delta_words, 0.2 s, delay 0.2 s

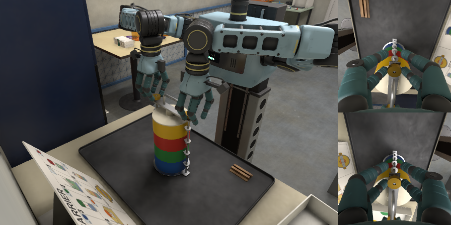R -55 371 686, 0 100 -1, 68 1 74, 20, tips 19 -18 131, 19 18 131, -19 19 131, -19 -20 132. L 70 371 557, 0 100 0, -68 0 -73, 20, tips 19 18 131, 19 -18 131, -19 -20 132, -19 20 132. Base. Camera 629, 0 55 84, 100 0 0

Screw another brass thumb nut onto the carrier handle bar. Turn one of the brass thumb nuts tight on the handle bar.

R right 17 away 6 cw 60 open 3t500497500i500504500m500499499r500504498 L left 17 near 6 cw 60 open 3t500503500i500497500m500502499r500498499 B500500500
